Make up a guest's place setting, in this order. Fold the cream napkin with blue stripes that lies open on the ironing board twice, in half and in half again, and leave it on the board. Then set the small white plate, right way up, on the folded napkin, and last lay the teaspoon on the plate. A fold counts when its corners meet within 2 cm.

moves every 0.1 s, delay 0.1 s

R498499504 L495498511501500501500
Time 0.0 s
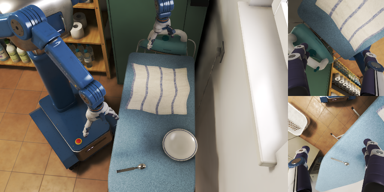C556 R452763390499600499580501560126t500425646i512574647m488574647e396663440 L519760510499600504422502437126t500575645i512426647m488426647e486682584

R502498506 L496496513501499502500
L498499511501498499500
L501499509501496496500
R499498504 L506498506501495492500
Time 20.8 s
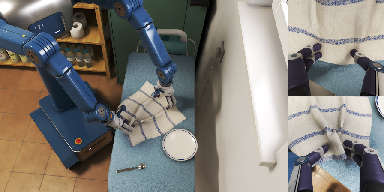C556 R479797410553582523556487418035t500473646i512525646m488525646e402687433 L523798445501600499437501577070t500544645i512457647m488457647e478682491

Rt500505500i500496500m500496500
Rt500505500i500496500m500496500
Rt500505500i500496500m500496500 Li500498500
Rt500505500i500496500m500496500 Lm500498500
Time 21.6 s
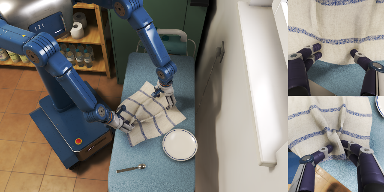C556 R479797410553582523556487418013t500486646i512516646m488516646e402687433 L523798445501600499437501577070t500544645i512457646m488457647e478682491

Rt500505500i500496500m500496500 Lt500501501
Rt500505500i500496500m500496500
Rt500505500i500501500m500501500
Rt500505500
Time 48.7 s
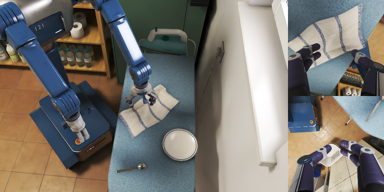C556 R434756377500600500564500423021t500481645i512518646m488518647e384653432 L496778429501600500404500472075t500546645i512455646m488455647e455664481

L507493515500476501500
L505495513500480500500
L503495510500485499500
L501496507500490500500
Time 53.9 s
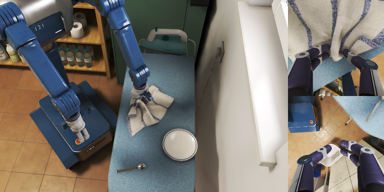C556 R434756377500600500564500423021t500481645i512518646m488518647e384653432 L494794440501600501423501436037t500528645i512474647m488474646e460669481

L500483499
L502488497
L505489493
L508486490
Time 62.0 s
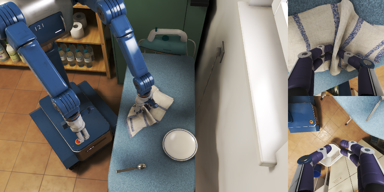C556 R434756377500600500564500423021t500481645i512518646m488518647e384653432 L499798432501600502427502431011t500514642i512486644m488485644e462678478

L498500501500499500500t500503502m500499501
L498500501500499500500t500503502m500498501
Lm500499501
hold
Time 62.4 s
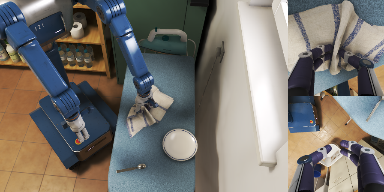C556 R434756377500600500564500423021t500481645i512518646m488518647e384653432 L499798431501600502429502430014t500515643i512485645m488484645e462678478

hold
L498501501500499500500t500505502i500497501m500497501
Lt500513502i500489501m500490501
L498501501500498500500t500521502i500481501m500481501
L498501501500498500500t500523502i500480501m500480501
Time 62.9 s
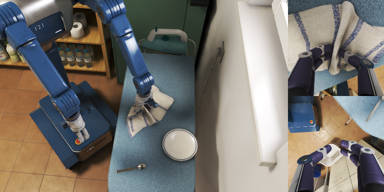C556 R434756377500600500564500423021t500481645i512518646m488518647e384653432 L499798431501600502430502429022t500519644i512480646m488480646e462678478

L498502501500498500500t500521501i500482500m500482500
L498502500500498500500t500518501i500490500m500490500
L498502500500498500500t500515500i500496500m500496500
L497502501500498500500t500512500i500501500
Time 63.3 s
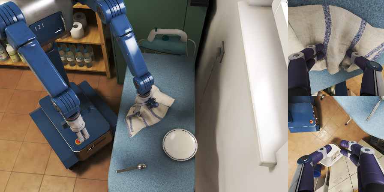C556 R434756377500600500564500423021t500481645i512518646m488518647e384653432 L499798431501600501432502427058t500536645i512462647m488461647e462678478

L497502501500498500500t500509500i500501500m500501500
L497501501501498500500t500496501i500503500m500504500
L497501501501498500500t500482499i500510499m500511499
L497502501500498500500t500470495i500519497m500519497
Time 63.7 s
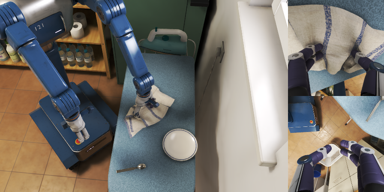C556 R434756377500600500564500423021t500481645i512518646m488518647e384653432 L498798431501600502434502425065t500544645i512462647m488462647e462679478

L498502502500498500500t500467491i500521495m500521495
L499501502500498500500t500508501i500492501m500492501
hold
Lt500522505
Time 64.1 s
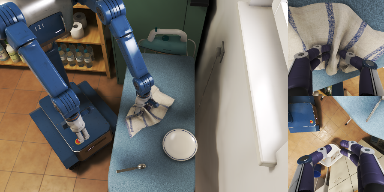C556 R434756377500600500564500423021t500481645i512518646m488518647e384653432 L499798430501600502436502423032t500524643i512475645m488475645e462679478

Lt500512502i500488501m500488501
Lt500508501i500493500m500493500
R499500502 L499499501t500508501i500494500m500494500
Lt500508501i500499500m500497500
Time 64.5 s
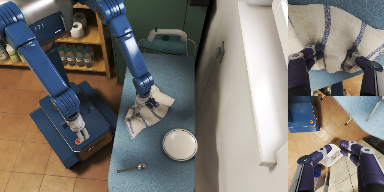C556 R434756377500600500564500423021t500481645i512518646m488518647e384653432 L499798431501600501436502423060t500537645i512460647m488460647e462679478

L498500501i500502500m500501500
Li500503500m500503500
hold
Lt500502500
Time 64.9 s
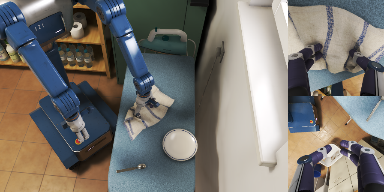C556 R434756377500600500564500423021t500481645i512518646m488518647e384653432 L499798431501600501436502423064t500542646i512461647m488461647e462679478

hold
L497502502t500501500m500501500
L497503502
Lt500500501
Li500501500
Lt500499500
Lm500501500
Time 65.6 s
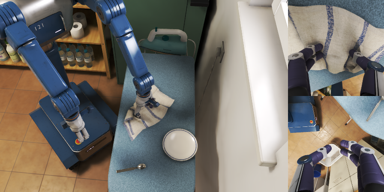C556 R434756377500600500564500423021t500481645i512518646m488518647e384653432 L499798430501600501436501423063t500541646i512461647m488461647e462679478

L497500502
L497496502t500499500
L498492502
L498490501500500499500t500499500
L497488500t500499500
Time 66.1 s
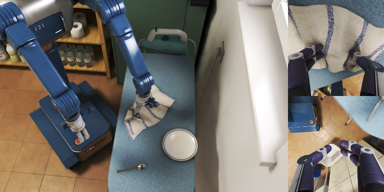C556 R434756377500600500564500423021t500481645i512518646m488518647e384653432 L498796431501600502436502423062t500540645i512462647m488462647e461676478

L496484500500501500500
L495481499500504500500
L493480498500508500500
L492482496500513501500
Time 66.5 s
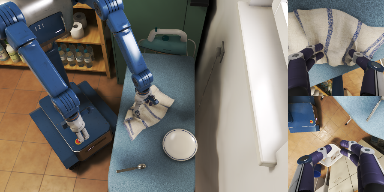C556 R434756377500600500564500423021t500481645i512518646m488518647e384653432 L498790430502600502434502424061t500540645i512462647m488462647e459673479

L490485495500519501500
L489489494499523500500
L487492494500526501500
L487492493500527501500
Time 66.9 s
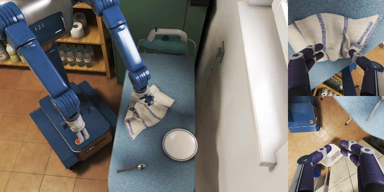C556 R434756377500600500564500423021t500481645i512518646m488518647e384653432 L494784427502600501414502448061t500540645i512462647m488462647e454668478

L487493493500526501500
L487493493499527501500
L487493493499528501500
L487493494500527501500
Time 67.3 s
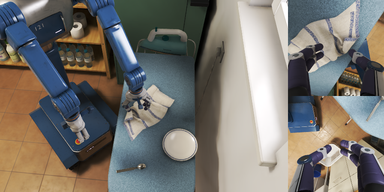C556 R434756377500600500564500423021t500481645i512518646m488518647e384653432 L489781423501600500401501486061t500540645i512462647m488462647e450667477

L487492493500527501500
L488493494499524501500
L489494495499522500500
L491495497500517500500
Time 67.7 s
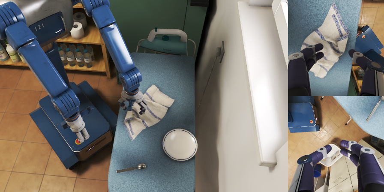C556 R434756377500600500564500423021t500481645i512518646m488518647e384653432 L485779420501600500403501524061t500540645i512462647m488462647e446666475

L493496498500512501500
L495498500500506501500
L496499501
hold
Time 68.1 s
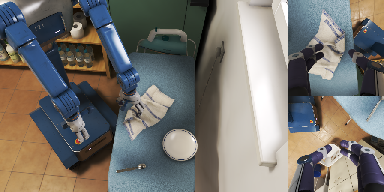C556 R434756377500600500564500423021t500481645i512518646m488518647e384653432 L483778419500600500407500538061t500540645i512462647m488462647e446666475

hold
hold
L496504501501501503500
L495510500502502507500
L494518498504502511500
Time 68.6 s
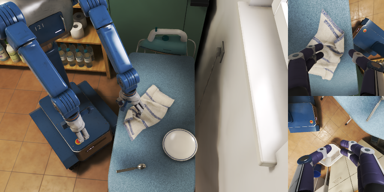C556 R434756377500600500564500423021t500481645i512518646m488518647e384653432 L483779419499600501408498538061t500540645i512462647m488462647e446667475

L493525498506502514500
L491527503506502512500
L490526507505501509500
L490518506502501505500
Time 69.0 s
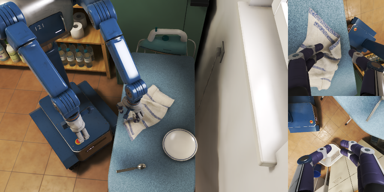C556 R434756377500600500564500423021t500481645i512518646m488518647e384653432 L480790418480598510411478540061t500540645i512462647m488462647e455685472

L488513508
L485507509499500500500
L482502509
L480498509
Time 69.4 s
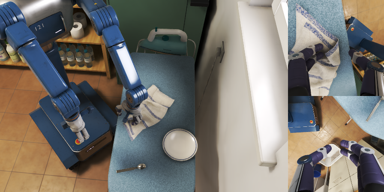C556 R434756377500600500564500423021t500481645i512518646m488518647e384653432 L477795419478597510412476540061t500540645i512462647m488462647e454685471

L479496510
L478495511
L479494510
L478494510
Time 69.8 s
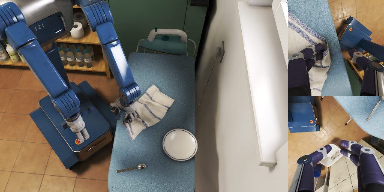C556 R434756377500600500564500423021t500481645i512518646m488518647e384653432 L469794422478597511411476540061t500540645i512462647m488462647e448679471

L479494510500500502500
L484490509499500503500
L491484507
L500479504498503500500
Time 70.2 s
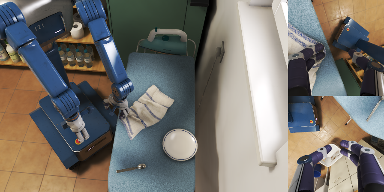C556 R434756377500600500564500423021t500481645i512518646m488518647e384653432 L463791425477597510412475540061t500540645i512462647m488462647e444674471

L508477501497507498500
L514480498496511496500
L517485496496514494500
L518489494495515493500
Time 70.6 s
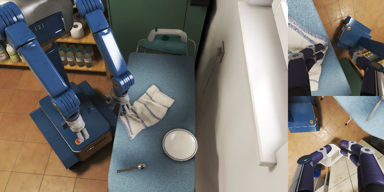C556 R434756377500600500564500423021t500481645i512518646m488518647e384653432 L468782425482598508416481551061t500540645i512462647m488462647e443667474

L517490493495516492500
L517489494495516492500
L516489495495515493500
L512492496496512494500
